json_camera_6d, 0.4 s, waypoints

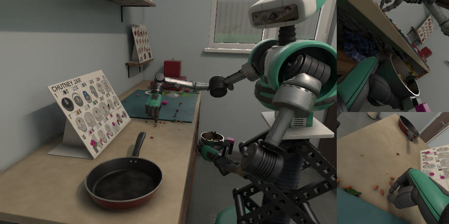R -63 42 1212, -3 95 32, -20 30 -93, 0, tips 15 38 124, 16 56 126, 6 44 74, -10 40 66, -21 39 59. L 229 166 1209, 36 -23 90, 93 14 -34, 96, tips 11 8 124, 21 -112 120, 3 -107 125, -13 -103 122, -28 -101 104. Base. Camera 1244, 3 -95 -32
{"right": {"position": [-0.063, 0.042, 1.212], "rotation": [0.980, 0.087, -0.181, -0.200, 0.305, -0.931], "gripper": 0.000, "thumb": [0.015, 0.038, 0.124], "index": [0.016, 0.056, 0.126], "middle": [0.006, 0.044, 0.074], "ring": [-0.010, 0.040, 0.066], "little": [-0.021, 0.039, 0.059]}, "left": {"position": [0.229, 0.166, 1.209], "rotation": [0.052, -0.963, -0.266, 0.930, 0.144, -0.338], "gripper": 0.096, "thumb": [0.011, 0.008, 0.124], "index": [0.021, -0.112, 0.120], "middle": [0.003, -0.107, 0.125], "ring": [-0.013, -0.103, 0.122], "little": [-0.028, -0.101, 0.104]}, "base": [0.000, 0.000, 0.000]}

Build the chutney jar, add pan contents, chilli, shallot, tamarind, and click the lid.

{"right": {"position": [-0.058, 0.042, 1.215], "rotation": [0.986, 0.075, -0.148, -0.164, 0.308, -0.937], "gripper": 0.000, "thumb": [0.015, 0.037, 0.124], "index": [0.016, 0.056, 0.126], "middle": [0.006, 0.044, 0.075], "ring": [-0.010, 0.040, 0.066], "little": [-0.021, 0.039, 0.059]}, "left": {"position": [0.205, 0.155, 1.210], "rotation": [0.043, -0.963, -0.265, 0.930, 0.136, -0.341], "gripper": 0.087, "thumb": [0.015, -0.026, 0.127], "index": [0.021, -0.094, 0.125], "middle": [0.005, -0.091, 0.125], "ring": [-0.012, -0.099, 0.123], "little": [-0.028, -0.101, 0.104]}, "base": [0.000, 0.000, 0.000]}
